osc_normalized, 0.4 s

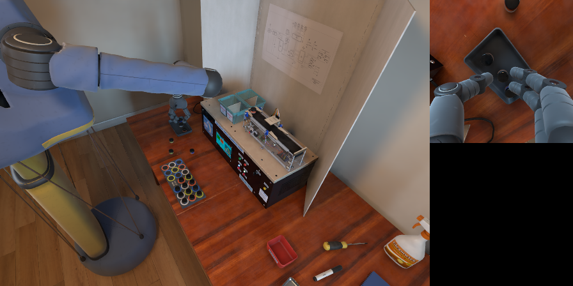R 652 46 73, -1 0 -100, -61 79 0, 30, tips 0 -27 176, 15 26 178, -15 26 178. Base. Camera 91 -1060 1077, 43 56 -71, 80 -60 1

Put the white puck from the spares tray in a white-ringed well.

[0.028, 0.047, -0.065, 0.000, 0.000, 0.000, 0.60, 0.000, 0.000, 0.000, 0.000, 0.000, 0.000, 0.000, 0.000, 0.000, 0.000, -0.001, -0.001]
